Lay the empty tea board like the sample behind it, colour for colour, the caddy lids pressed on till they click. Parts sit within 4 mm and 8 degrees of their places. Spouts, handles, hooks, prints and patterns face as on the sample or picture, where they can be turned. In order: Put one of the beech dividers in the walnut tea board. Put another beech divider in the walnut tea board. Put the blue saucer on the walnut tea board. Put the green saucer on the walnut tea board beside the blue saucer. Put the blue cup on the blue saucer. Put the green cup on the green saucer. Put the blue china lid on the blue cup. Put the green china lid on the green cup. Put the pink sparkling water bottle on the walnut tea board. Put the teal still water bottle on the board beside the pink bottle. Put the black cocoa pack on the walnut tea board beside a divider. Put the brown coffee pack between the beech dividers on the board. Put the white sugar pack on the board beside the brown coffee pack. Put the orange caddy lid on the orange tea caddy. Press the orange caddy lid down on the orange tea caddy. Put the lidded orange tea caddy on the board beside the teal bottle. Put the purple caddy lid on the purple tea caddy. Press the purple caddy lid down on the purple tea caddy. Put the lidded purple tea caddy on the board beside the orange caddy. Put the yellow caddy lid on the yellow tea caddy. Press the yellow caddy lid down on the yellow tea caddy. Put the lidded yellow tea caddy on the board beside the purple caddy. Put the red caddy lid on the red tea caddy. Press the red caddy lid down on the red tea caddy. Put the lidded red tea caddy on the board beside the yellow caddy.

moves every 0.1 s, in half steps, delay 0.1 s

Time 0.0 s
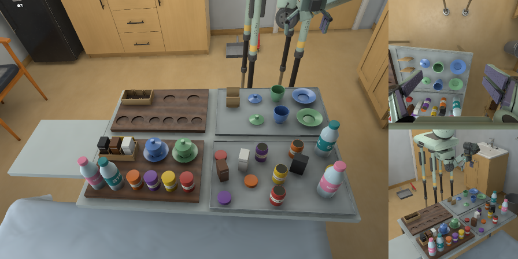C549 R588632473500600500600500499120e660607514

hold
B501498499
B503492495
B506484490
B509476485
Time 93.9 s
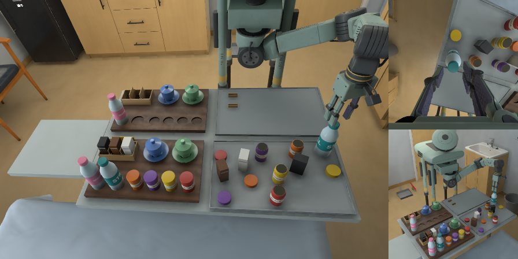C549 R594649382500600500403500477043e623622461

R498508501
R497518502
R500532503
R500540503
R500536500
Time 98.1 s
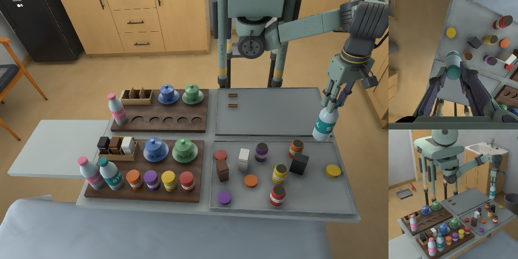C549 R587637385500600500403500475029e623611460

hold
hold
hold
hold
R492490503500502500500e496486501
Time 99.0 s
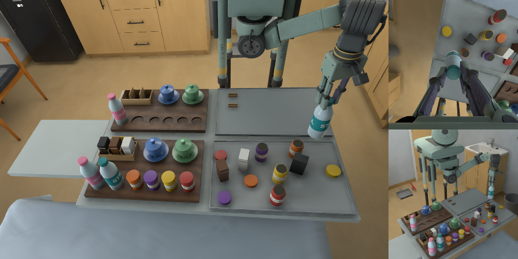C549 R580635387500600500401500486029e621607460

R415494523500538500500
R414494525500538500500
R412494526501538502500
R412500526501538502500
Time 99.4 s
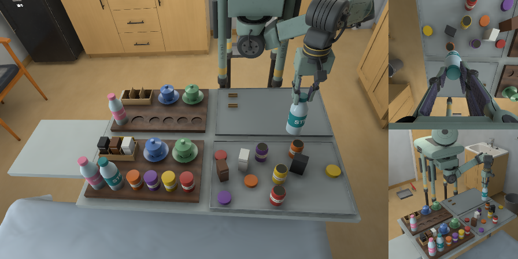C549 R561634392500600500401500515029e618605455

R415504526500536500500
R415506526500538500500
R415506526501538502500
R412506526501538502500
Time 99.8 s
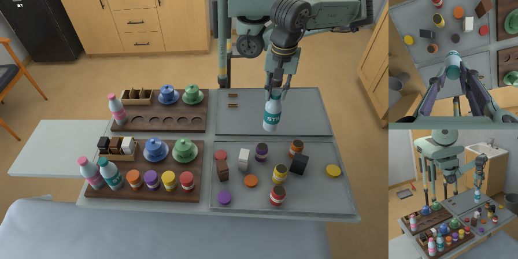C549 R543636398500600500409500541029e613605446

R414504525500538500500
R414504525500538500500
R414506525500538500500e453508437
R415506523500536500500e449512435
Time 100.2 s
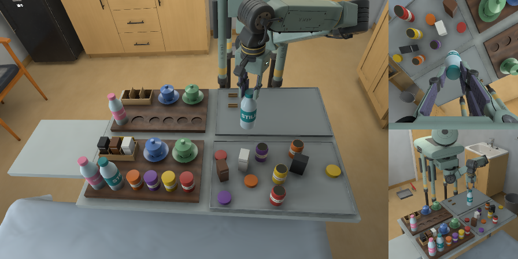C549 R525637403501600500424501565029e604604434

R412506526501538502500
R415506526501538502500
R415506526500538500500
R414506525500538500500
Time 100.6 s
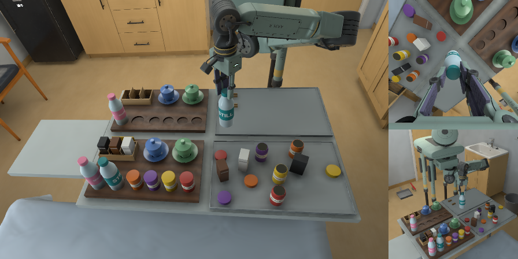C549 R506639408501600500445500583029e591604423

R412506526500538500500
R412506526500538503500
R415506526500538503500
R415506526501538502500
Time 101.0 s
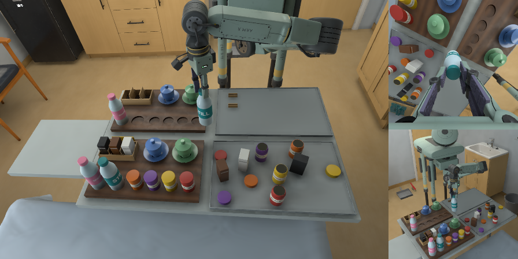C549 R487640414500600500471500596029e574603414

R414504525500536500500
R414506525500538500500
R416506525498538501500
R415506526500538503500
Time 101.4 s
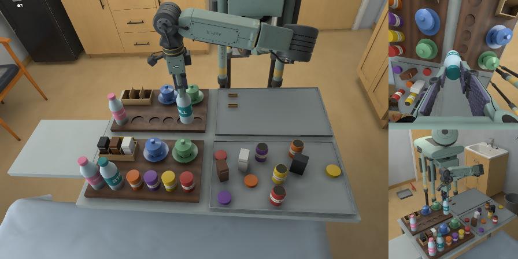C549 R469642419501600500498500600029e555603409

R413504527501538502500
R414506525501536502500
R415506523498536501500
R415506526498538501500
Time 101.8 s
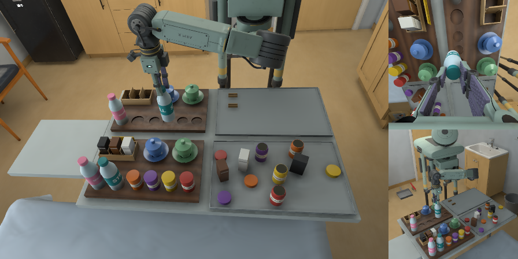C549 R450644424501600500525500597029e536604408

R413506527500538500500
R414506525501538502500
R415506523501538502500
R418504524500536503500
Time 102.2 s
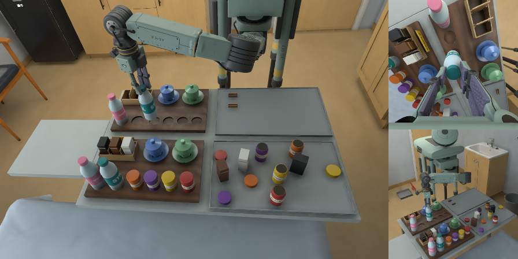C549 R432645430501600501552499586029e517607411

R424508525498534501500
R443518517498526501500
R463528510501516502500
R482530503501508502500
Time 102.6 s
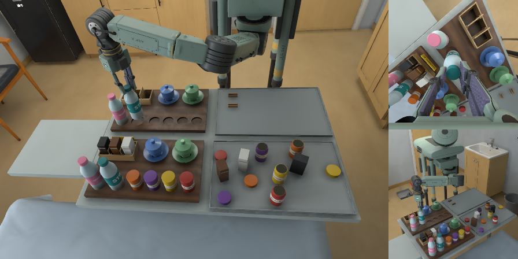C549 R419649434501600500567500574029e504610415

R496526501
R500516500
hold
R502500499
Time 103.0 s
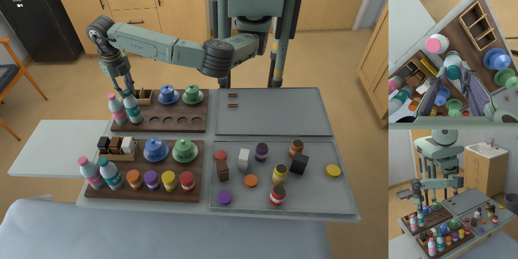C549 R418653434500600500568500573029e504612414

hold
hold
hold
R501504502500502500500
R502508503
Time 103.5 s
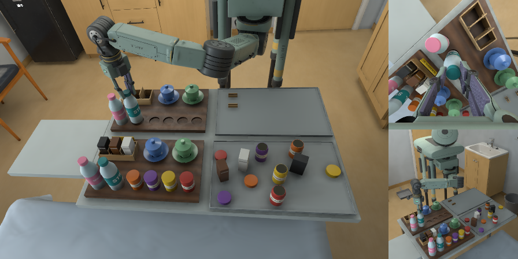C549 R419654434500600500568500573029e504612414

R501514502500502500500
R500514500
R500514500
R501512502500500500510
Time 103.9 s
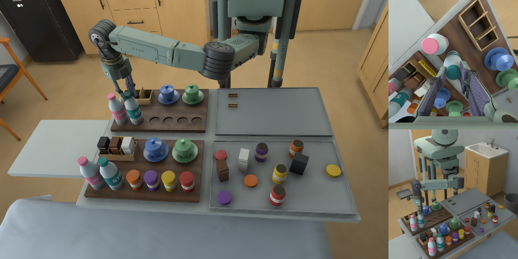C549 R419657434500600500569500572029e504614413

R501508502500500500509
R500502500
hold
R500498500
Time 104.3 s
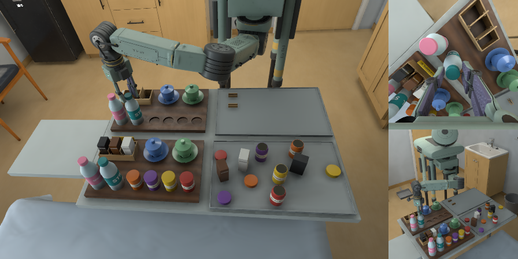C549 R419658434500600500569500572038e505614413

R500488500
R502474499
R503456498
R511448494500496500518
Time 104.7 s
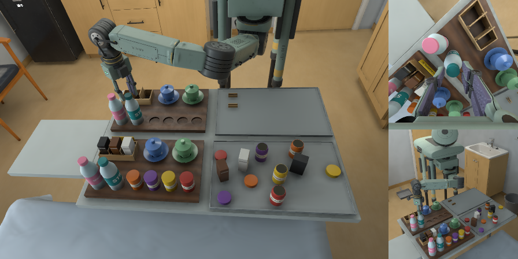C549 R419653434500600500569500572038e505612414

R532462486500488500500
R555486474500480500500
R580502463500472500500
R592508456500466500500
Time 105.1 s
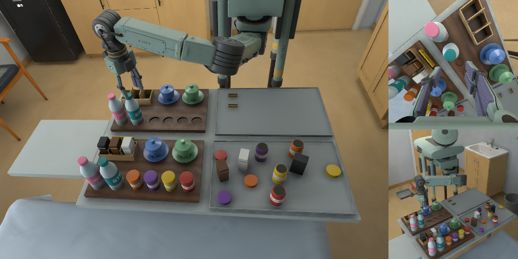C549 R430648429500600500559500581056e516609410

R600510453499464498500
R600510453500464497500
R598510454502466499500
R601510455502464499500e604510489
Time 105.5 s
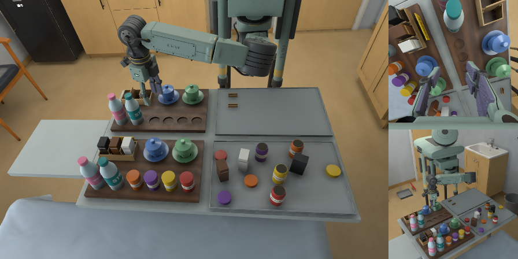C549 R451650419500600500536500593056e538608405

R603510453502462499500
R600510453500464497500
R598510454499466498500
R601510452499464498500
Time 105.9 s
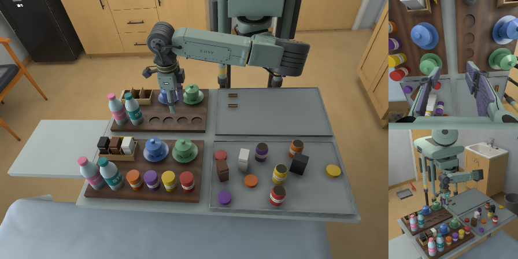C549 R472653410500600500510500599056e560610406

R601508452502464499500
R600510453502464499500
R598510454500464500500
R601510455499464498500
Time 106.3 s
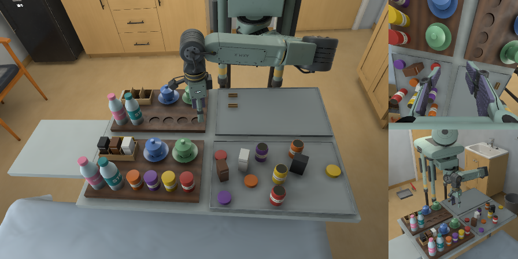C549 R493655400500600500484500599056e581613412

R600508453500464497500
R600510453500464497500
R601510452500464500500
R601510455500464500500
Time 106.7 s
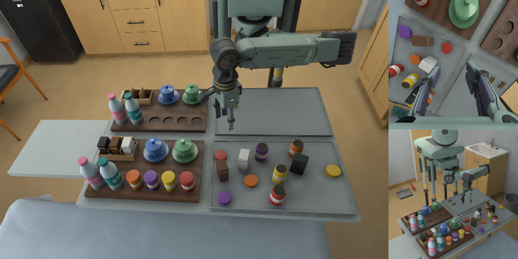C549 R514657390500600500459500591056e597615421

R600510453499464498500
R600510453499464498500
R598510454499466498500
R600510453500466497500
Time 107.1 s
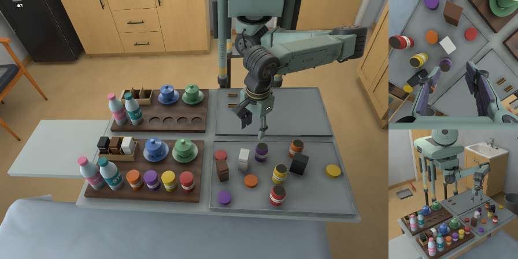C549 R536659380500600500436500577056e608618431

R600510453502464499500
R598510454500464500500e529514528
R597508455497464500500e525512526
R589512459499468498500e518508521
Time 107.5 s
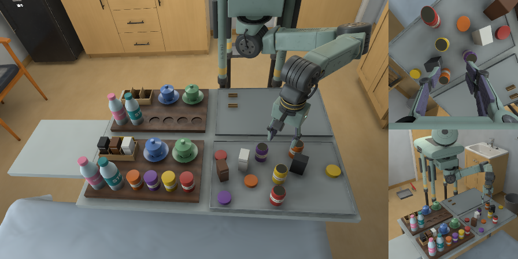C549 R557661371500600500418499558056e614620437

R570522467499476498500e515510516
R546532478499484498500e512518509
R522536489
R505530496
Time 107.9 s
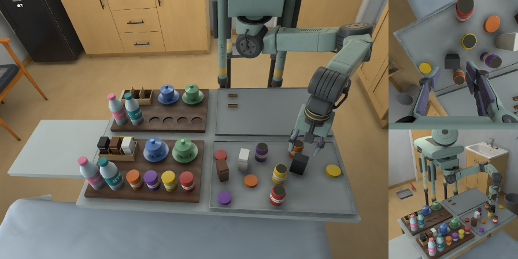C549 R568667366500600500411500546056e617624439

R500518500
R498506501500500500500
hold
hold
hold
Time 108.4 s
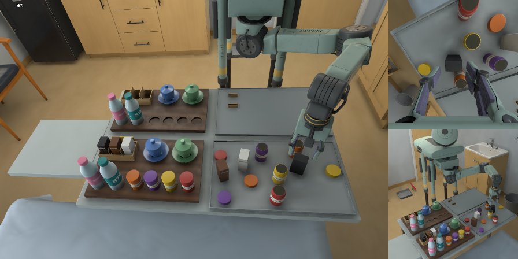C549 R567669366500600500411500547056e617625439

hold
R500508500
R500518500
R498534501
R498542501
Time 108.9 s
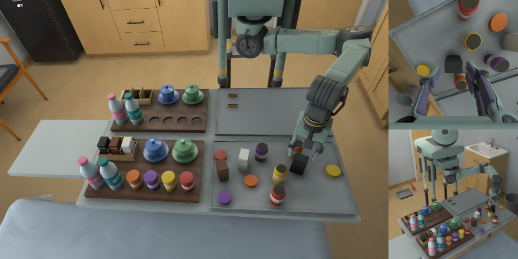C549 R567672366500600500412500547056e618626439

R500538500
R499524498
R500512500
hold
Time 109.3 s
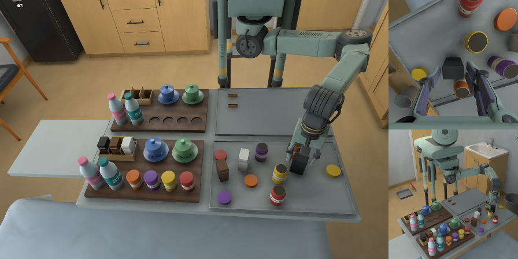C549 R567678366500600500412500547056e618629439

hold
R500500500500500500486
hold
hold
hold
